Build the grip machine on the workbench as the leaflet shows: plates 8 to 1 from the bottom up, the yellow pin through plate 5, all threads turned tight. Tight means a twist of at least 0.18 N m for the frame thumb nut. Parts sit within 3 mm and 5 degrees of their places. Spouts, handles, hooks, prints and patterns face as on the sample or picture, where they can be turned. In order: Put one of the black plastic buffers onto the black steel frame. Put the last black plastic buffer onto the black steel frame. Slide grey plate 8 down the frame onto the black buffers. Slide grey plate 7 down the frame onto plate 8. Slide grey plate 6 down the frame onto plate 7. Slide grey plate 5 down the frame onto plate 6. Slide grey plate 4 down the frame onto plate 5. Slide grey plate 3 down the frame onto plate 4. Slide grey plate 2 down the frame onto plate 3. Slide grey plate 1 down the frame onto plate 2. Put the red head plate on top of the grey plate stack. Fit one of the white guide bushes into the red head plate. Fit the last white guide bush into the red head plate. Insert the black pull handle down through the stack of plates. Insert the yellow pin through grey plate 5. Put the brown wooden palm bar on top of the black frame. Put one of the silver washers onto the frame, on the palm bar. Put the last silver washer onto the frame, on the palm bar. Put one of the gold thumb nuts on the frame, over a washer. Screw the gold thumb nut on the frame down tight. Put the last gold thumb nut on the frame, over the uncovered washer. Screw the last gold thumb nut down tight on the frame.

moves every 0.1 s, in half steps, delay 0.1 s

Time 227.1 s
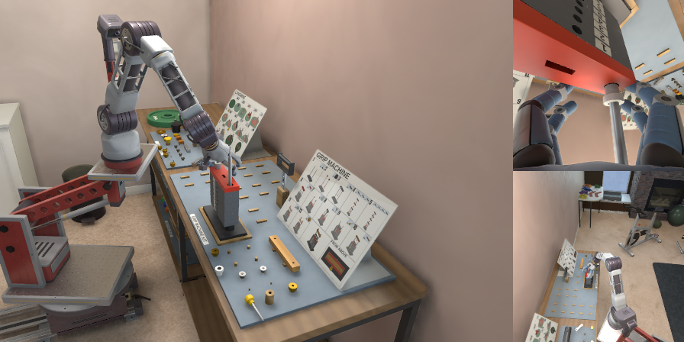C526 R478643552526579556411497546073t518456647i518544646m482543647r482456647e408539571

R492494505i500491500
R492484505
R491474501i500496500
R487472484i500498500
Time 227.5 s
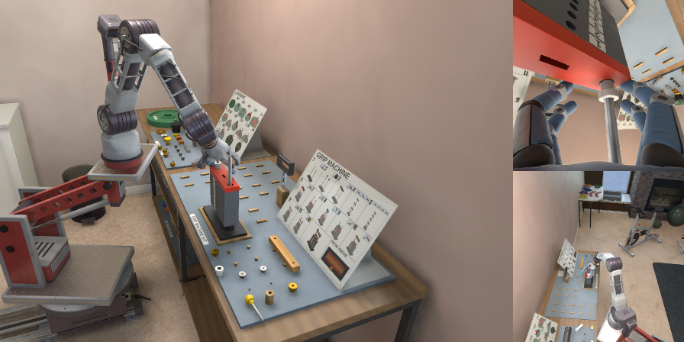C526 R476642553526579556411497546067t518456647i518539646m482543647r482456647e406538572

R481478465i500503500
R476488450i500506501
R473494442i500507501
R472498438501502498500i500505500
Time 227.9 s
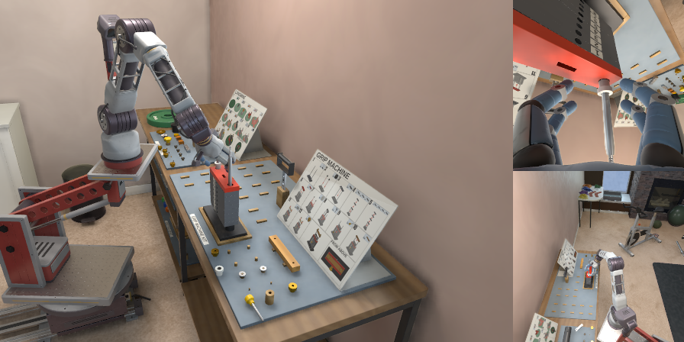C526 R473637547526579556411497546068t518456647i518539646m482543647r482456647e403537571

R477498436501508498500
R484500430503518497500
R491502424504528495500
R494502421502534494500
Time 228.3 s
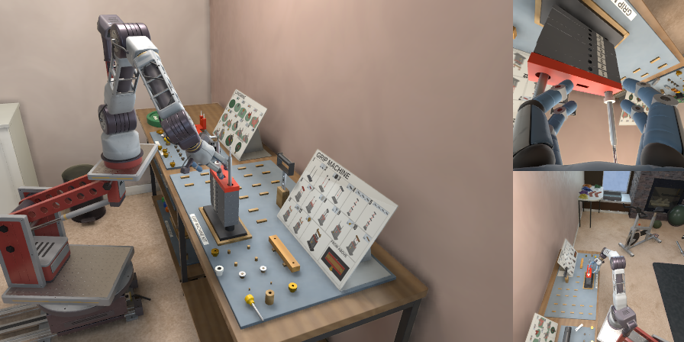C526 R468637531533577555415498553072t518456647i518544647m482543647r482456647e401540564

R498504426502536494500
R514510447502530494500
R530516473501522496500
R537518497
